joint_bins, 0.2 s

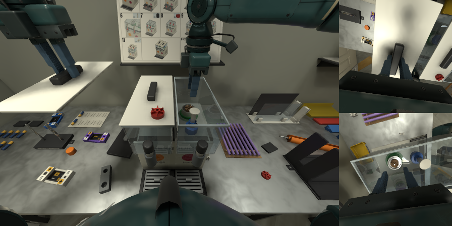R joints 125 22 -108 87 122 -90 149, 462 -79 336, 0 -1 -100, -100 0 0, 43. L joints 135 51 -101 98 -58 110 -130, 395 256 423, 0 -1 -100, 0 -100 1, 21. Torso joints 385. Base. Head 0 41. Camera 114 0 533, 75 0 -66, 0 -100 0

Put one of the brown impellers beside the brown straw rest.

117 129 123 135 118 141 132 100 128 128 128 128 128 128 128 1 128 128 128 128 128 128
